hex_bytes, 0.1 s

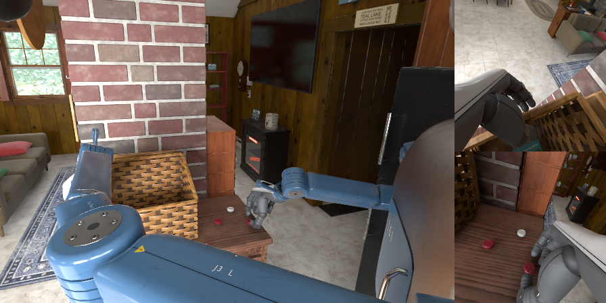R 98 606 954, -37 93 -3, -16 -3 99, 27, tips 23 33 154, 24 100 156, 9 62 105, -14 57 94, -30 55 85. L -432 457 870, 14 66 74, 92 -36 16, 42, tips 21 -35 177, 30 -98 178, 6 -98 178, -18 -99 173, -40 -102 155. Camera 617, 1 32 95, 100 -2 0

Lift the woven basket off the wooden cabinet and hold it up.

7F27FE827800800800CD68008008008008008008008008008008008008008008008007FF7FF800800800B24800800800800800800800800800800800800800800800
